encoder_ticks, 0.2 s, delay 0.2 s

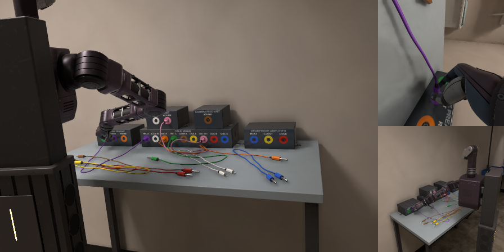R joints 61 28 -92 96 5 -42 10, 575 9 46, 75 -18 -63, 24 97 1, 9, tips 15 24 105, 13 53 106, 6 38 53, -9 36 47, -18 35 43. Torso joints 642. Base. Camera -843 -547 363, 97 12 -19, 10 -99 -8
2745,2372,1005,3143,2104,1571,2157,9,15,24,105,13,53,106,6,38,53,-9,36,47,-18,35,43,642,0,0,2048

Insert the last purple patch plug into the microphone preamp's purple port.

2726,2375,1010,3187,2078,1525,2164,11,13,23,105,12,56,106,6,36,62,-9,34,51,-19,34,48,642,0,0,2048
